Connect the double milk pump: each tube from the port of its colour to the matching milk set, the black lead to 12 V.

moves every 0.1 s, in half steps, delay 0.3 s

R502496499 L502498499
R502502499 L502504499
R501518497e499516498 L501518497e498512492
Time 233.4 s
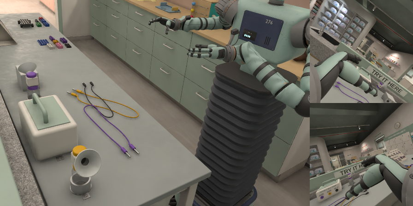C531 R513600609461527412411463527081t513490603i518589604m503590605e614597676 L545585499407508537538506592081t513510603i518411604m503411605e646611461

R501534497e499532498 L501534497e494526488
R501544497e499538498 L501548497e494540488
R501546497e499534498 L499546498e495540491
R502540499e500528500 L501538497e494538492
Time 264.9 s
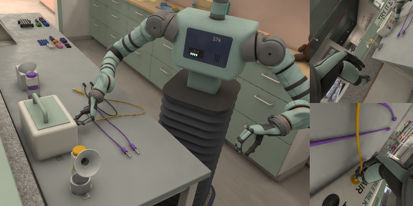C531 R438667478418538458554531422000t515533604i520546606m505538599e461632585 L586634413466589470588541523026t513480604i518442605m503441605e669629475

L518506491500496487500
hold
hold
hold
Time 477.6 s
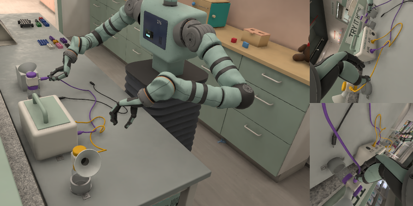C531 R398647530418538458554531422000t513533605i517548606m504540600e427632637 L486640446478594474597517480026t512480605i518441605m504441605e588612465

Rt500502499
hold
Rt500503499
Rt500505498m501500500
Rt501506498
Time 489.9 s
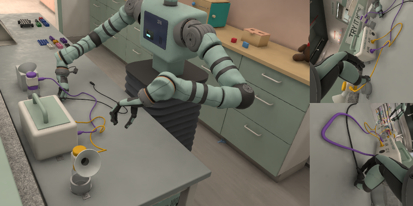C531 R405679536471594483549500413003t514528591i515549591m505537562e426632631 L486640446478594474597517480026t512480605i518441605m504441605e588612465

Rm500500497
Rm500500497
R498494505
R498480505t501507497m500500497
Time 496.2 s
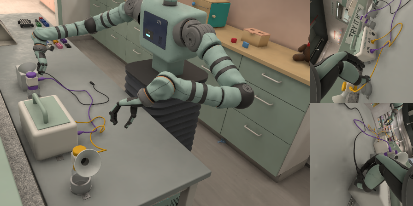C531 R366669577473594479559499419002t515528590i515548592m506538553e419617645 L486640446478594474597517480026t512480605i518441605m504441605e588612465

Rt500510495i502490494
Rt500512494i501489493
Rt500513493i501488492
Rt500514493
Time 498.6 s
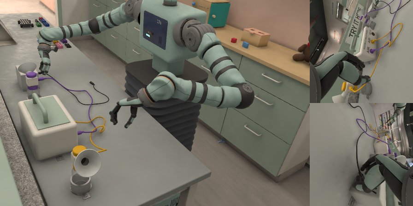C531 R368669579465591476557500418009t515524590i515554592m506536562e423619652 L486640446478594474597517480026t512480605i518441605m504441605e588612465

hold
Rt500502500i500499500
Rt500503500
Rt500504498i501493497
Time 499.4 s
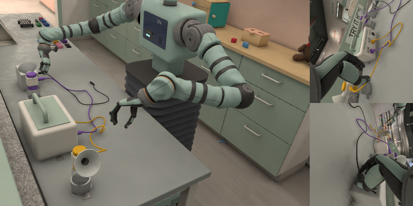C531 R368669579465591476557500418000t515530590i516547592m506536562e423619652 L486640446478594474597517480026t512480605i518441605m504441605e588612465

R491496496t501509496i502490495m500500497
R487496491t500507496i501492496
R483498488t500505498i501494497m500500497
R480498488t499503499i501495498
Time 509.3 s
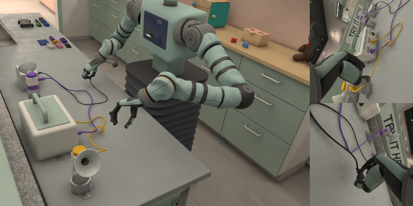C531 R428669581476594524429500429003t514528590i515549591m506538554e454642660 L486640446478594474597517480026t512480605i518441605m504441605e588612465

hold
hold
R500488487500494500500e484500490
R501476470500486500500
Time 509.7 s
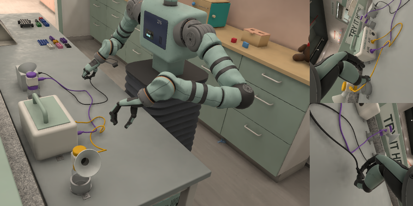C531 R428669581476594524429500429002t515528590i516549591m506538554e454642660 L486640446478594474597517480026t512480605i518441605m504441605e588612465

R503464453500476500500
R506456441500470500500
R511452438499466498500
R516452438499464498500
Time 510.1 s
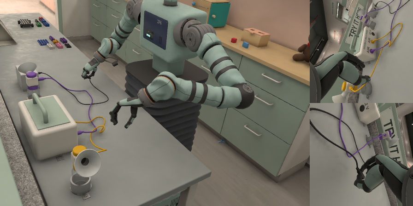C531 R428666576474594522435500424002t515528590i516549591m506538554e452642657 L486640446478594474597517480026t512480605i518441605m504441605e588612465

R517460437499464498500e455490447
R518470439499464498500t500503499i500496498
R517482440497462499500t500504499i500495498
R517492435497462499500t500505498m500500499
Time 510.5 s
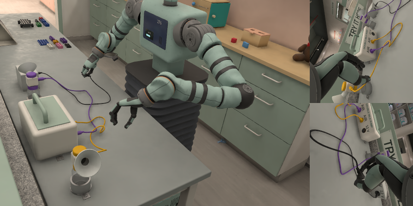C531 R431656559470594514460501408002t515528590i516549591m506538554e441642642 L486640446478594474597517480026t512480605i518441605m504441605e588612465

R517498435499464498500t501506498i501494497
R517502435499464498500t501507497
R517504435499464498500t501508497i501493496
R517502435499462498500t501507497m500500499
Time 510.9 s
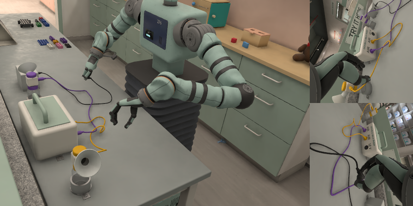C531 R434654545467594505487501401002t514528590i515548591m506538554e433639631 L486640446478594474597517480026t512480605i518441605m504441605e588612465

R515502436497462499500t501508497i502492496
R516504434496464497500
R514508435498464496500
R511516434499462498500
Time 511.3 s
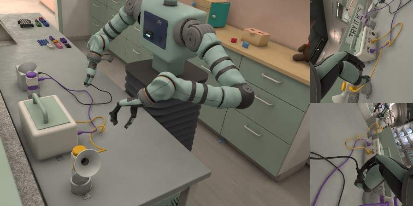C531 R437655529468595496515501401002t514529590i515548591m506538553e429635621 L486640446478594474597517480026t512480605i518441605m504441605e588612465

R502532429499464498500
R497546428499466498500
R491544433497472499500
R486536442497480499500
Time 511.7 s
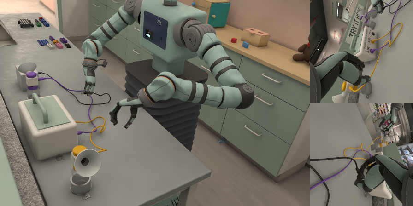C531 R440658516471595488539501408001t514529590i517548592m506538552e427633612 L486640446478594474597517480026t512480605i518441605m504441605e588612465

R485524454
R485514467498498501500
R489506483
R496500497
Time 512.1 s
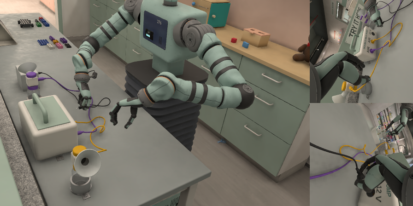C531 R438667501475595483555500417001t514529590i517548592m506538552e428630600 L486640445478594474597517480026t512480605i518441605m504441605e588612465

Rt501505498i499494497
Rt501502499i499496498
Rm500500501
Rt501503499m500500502
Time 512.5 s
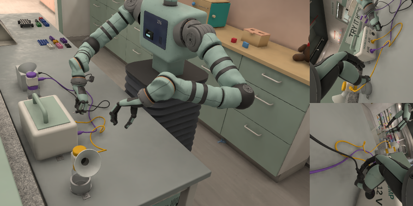C531 R436668497474595482556500417001t514529590i517548592m506538552e429629596 L486640446478594474597517480026t512480605i518441605m504441605e588612466

hold
hold
hold
hold
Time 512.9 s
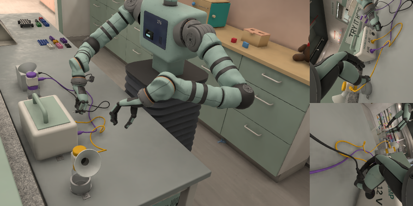C531 R436669497474595482556500417002t515528591i515548592m506538554e429629596 L486640446478594474597517480026t512480605i518441605m504441605e588612466

R500496504
hold
R499498503
R499498503
hold
R499496503t501505498i501495497
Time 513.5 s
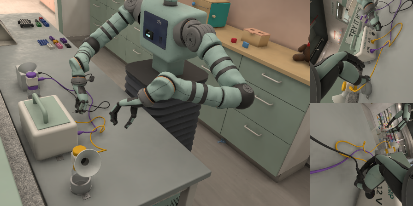C531 R436668497474595482556500417002t515528591i515548592m506538554e429629596 L486640446478594474597517480026t512480605i518441605m504441605e588612465

R490496498t501506498i501494497
R479498495500498500500i501494496m500500499
R472498489t501507497
R470496489499498498500
R475496490501498497500m500500499
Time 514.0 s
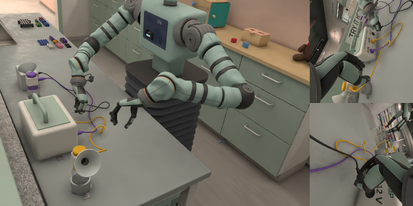C531 R435669497474595482555500417002t515528591i515548592m506538554e429629596 L486640446478594474597517480026t512480605i518441605m504441605e588612465

R480496492500498500500
hold
R498498501
R499498503
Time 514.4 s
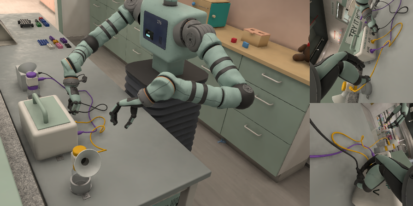C531 R429669494476595482557499418002t515528590i515548591m506538553e428626593 L486640445478594474597517480026t512480605i518441605m504441605e588612465

hold
hold
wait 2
R497496499
R494496496500498500500
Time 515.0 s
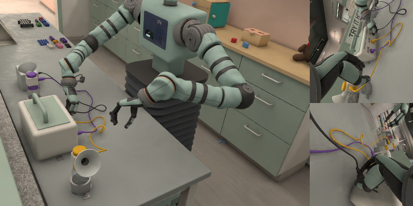C531 R427669493475595482557499418002t515528590i515548591m506538553e428626592 L486640446478594474597517480026t512480605i518441605m504441605e588612466

R491496496
R491496496
R491496496
R492496497500500500500
R493496499i502492496
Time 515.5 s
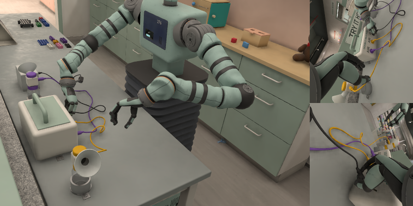C531 R426669492475595482558500419002t515528590i515548591m506538553e428625590 L486640446478594474597517480026t512480605i518441605m504441605e588612466

Rt500508497i502491495
Rt500510496i502490494
Rt499511495i501489493
Rt500512494i502488492
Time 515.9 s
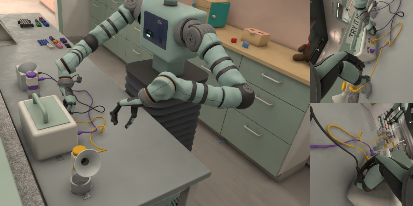C531 R425669492476595482558500419002t516529590i516548591m506538553e428624589 L486640446478594474597517480026t512480605i518441605m504441605e588612465

Ri501487492
Rt500513494
hold
hold
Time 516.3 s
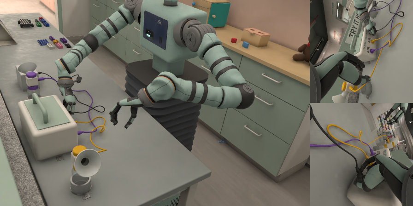C531 R424669492476595482558500419001t516529590i517548591m506538553e428624589 L486640446478594474597517480026t512480605i518441605m504441605e588612465

hold
Rt500506497i501493496
R502498504t500499500i500499500
R506498508496500506500i500501500
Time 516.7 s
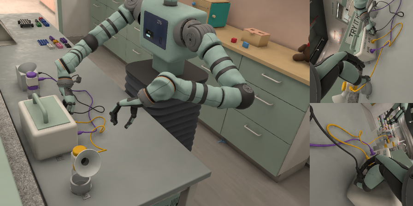C531 R424669491476595482558500419001t516529590i516548592m506538553e428624589 L486640446478594474597517480026t512480605i518441605m504441605e588612465

R514498513493500513500t500498500i499502500
R518498518491502513500i500502500
R517496516490502512500t501497500i500503500
R510496511495500507500t499496500i499506500m500499503
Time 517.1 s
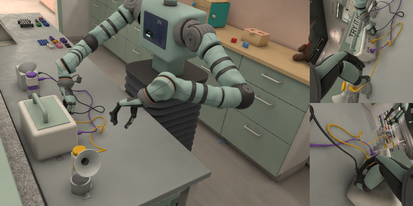C531 R425669492472594481558500419004t515527591i516549592m506538553e428625592 L486640445478594474597517480026t512480605i518441605m504441605e588612465

Rt499497500m500500505
R501498502
Rm499500505
Rm499500504
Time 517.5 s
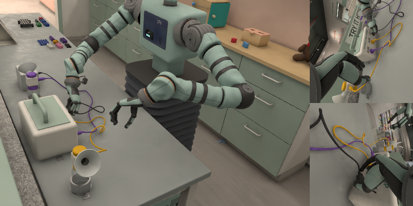C531 R427668494466591476557500418009t515524591i516553592m506537554e428628595 L486640446478594474597517480026t512480605i518441605m504441605e588612466

Rm500499504
hold
hold
Rm500500501
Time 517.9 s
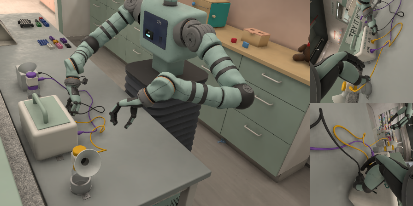C531 R427669494466591476557500418010t515523590i515556592m505537560e428628595 L486640445478594474597517480026t512480605i518441605m504441605e588612465

hold
Rt500503500i500497500
Rt500505500i500495500
Ri500495500
Ri500495500
Ri500496500
Rt500501500
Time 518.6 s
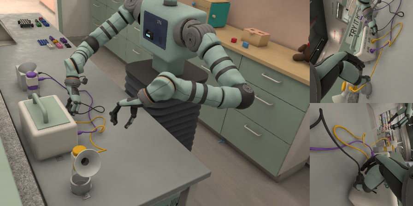C531 R427669494466591476557500418007t515525590i515554592m505537562e428628595 L486640446478594474597517480026t512480605i518441605m504441605e588612466

Rt500501500
Rt500499500i500499499
Rt500505497i501494496m500500499
Rt500502500i500499500m499500500
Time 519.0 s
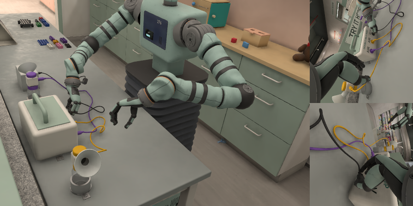C531 R427669494466591476557500418001t515529591i515548592m505537562e428628595 L486640446478594474597517480026t512480605i518441605m504441605e588612466

Rt501504498i501496498m500500499
Rt501510495i502491495m500500498
R499496503498500501500t502515492i503486491m500500497
R495496498t502513493i502488492
R487496493498502501500t501511494i501489493m500500497
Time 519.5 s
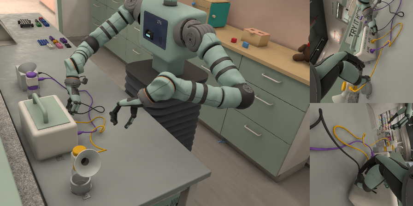C531 R427669494466591476557500418000t515530590i516547591m505537562e428628595 L486640446478594474597517480026t512480605i518441605m504441605e588612466

R482498491t501510495i501491495
R479498490t500508496i501492496m500500497
R477500489i501493497
R479500490m500500497
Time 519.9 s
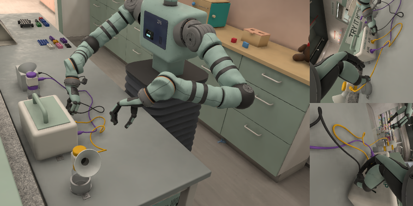C531 R427668493465591476557500418000t516530590i516546591m505537559e428628594 L486640446478594474597517480026t512480605i518441605m504441605e588612466

R479500495
Rt500511495i502491496m500500498
Rt500513494i502489495m500501498
hold
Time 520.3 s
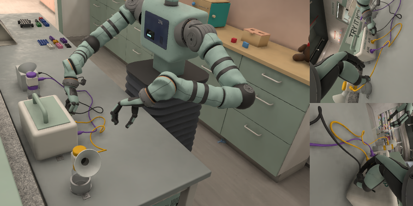C531 R426669492465591476557500418000t516529590i516546590m505537556e428627593 L487640446478594474597517480026t512480605i518441605m504441605e588612465

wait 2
R479500495
hold
Rt499511495i501490496
Ri501491496
R482500496t499510495
R491498500t498503498i500498498m500500502
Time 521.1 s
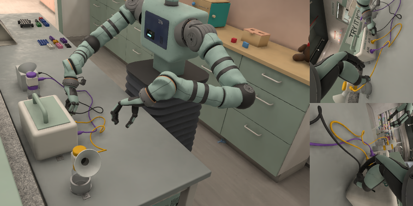C531 R426668492465590475557500418000t517530590i517546590m505538553e428627593 L487640446478594474597517480026t512480605i518441605m504441605e588612465

R500496504500500500500t497492502i498512501m500500505
R503496505t497482501i497521501m500499509
R505494504499500498500t496481501i497522501m500499507
R512480510t498486500i498513500
R519464515t499494499m500500502
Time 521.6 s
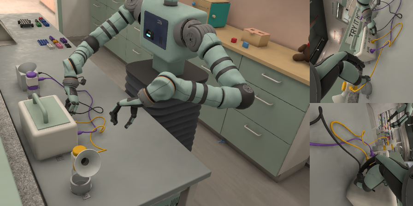C531 R425668492465590475557500418004t515527591i516551591m505537556e428627594 L486640445478594474597517480026t512480605i518441605m504441605e588612465

R520454517
R520448517e490494507
R522436518e487490505
R523422520e481480503
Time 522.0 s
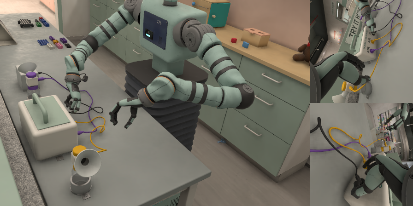C531 R429662494465590475557499418029t513511591i513568591m505536562e426626596 L486640446478594474597517480026t512480605i518441605m504441605e588612466

R524416521
R526422520
R522438516
R514456513
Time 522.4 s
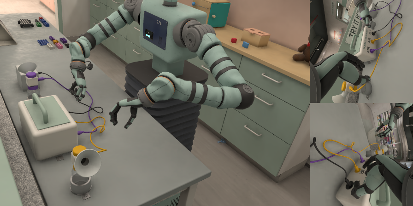C531 R434647498465590475557499418029t513510591i513568591m505537562e423623597 L486640445478594474597517480026t512480605i518441605m504441605e588612465

R506476508
R502490504
hold
hold
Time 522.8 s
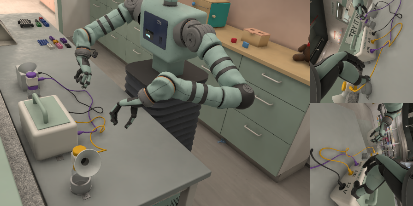C531 R437637501465590475557499418029t513510591i513568591m505537562e420619597 L486640446478594474597517480026t512480605i518441605m504441605e588612465

hold
hold
hold
hold
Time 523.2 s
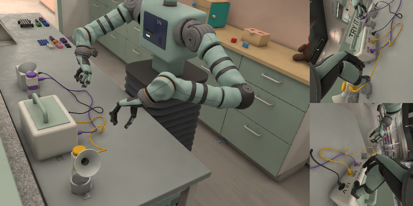C531 R437637501466591475557499418029t513510591i513568591m505537562e420618597 L486640446478594474597517480026t512480605i518441605m504441605e588612465

hold
hold
hold
hold
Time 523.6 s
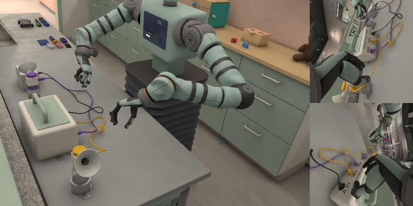C531 R437637501466591475557499418029t513510591i513568591m505537562e420618597 L486640446478594474597517480026t512480605i518441605m504441605e588612465

done
